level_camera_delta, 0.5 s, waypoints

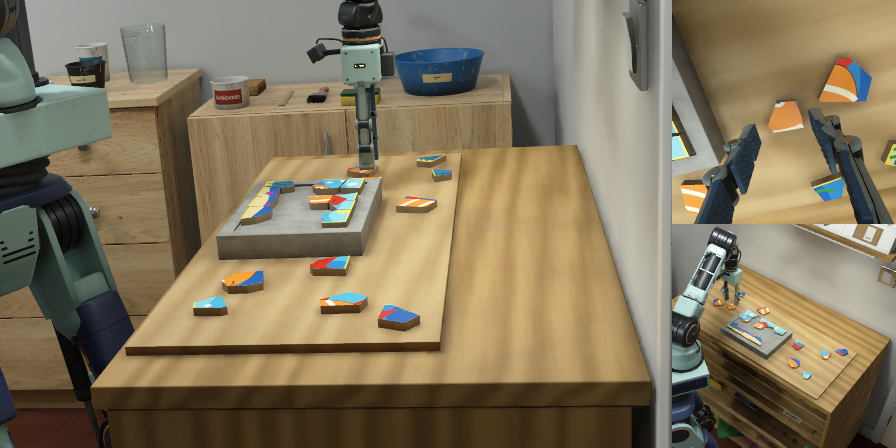R 23 420 1800, -1 100 0, 13 0 99, 55. Base. Camera 491, -2 29 96, 100 7 0

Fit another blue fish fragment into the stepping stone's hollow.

R500530500500500500500
